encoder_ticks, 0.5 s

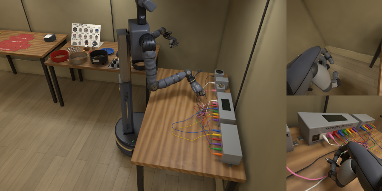R joints 2 12 -8 105 -29 -83 88, 505 -337 897, 33 -1 -94, 26 -96 10, 0, tips 20 35 106, 20 55 108, 7 45 63, -10 43 55, -22 42 50. L joints -11 35 17 128 35 -78 42, 441 350 1024, 14 -31 -94, -91 -42 0, 12, tips 17 -27 107, 17 -66 108, 6 -44 74, -10 -40 66, -21 -39 60. Torso joints 831. Base. Camera -182 -1757 2032, 11 79 -60, 99 -14 -1
2066,2183,1961,3237,1722,1105,3052,0,20,35,106,20,55,108,7,45,63,-10,43,55,-22,42,50,1919,2448,2242,3508,2447,1158,2524,12,17,-27,107,17,-66,108,6,-44,74,-10,-40,66,-21,-39,60,831,0,0,2048

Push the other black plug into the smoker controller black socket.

2229,2142,1848,2992,1524,874,3300,0,21,47,100,21,44,101,7,45,63,-10,43,55,-22,42,50,1917,2448,2243,3509,2448,1159,2523,12,17,-27,107,17,-66,108,7,-44,74,-10,-40,66,-21,-39,60,832,0,0,2048
